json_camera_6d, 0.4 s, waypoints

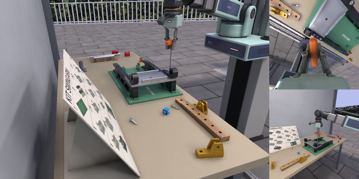R 164 -198 907, 3 90 44, -82 -23 53, 16. Base. Camera 1237, -3 -90 -43
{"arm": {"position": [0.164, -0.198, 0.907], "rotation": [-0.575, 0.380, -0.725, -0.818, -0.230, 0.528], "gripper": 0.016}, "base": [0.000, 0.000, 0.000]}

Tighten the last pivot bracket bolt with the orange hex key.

{"arm": {"position": [0.167, -0.198, 0.906], "rotation": [0.309, 0.417, -0.855, -0.951, 0.150, -0.270], "gripper": 0.000}, "base": [0.000, 0.000, 0.000]}
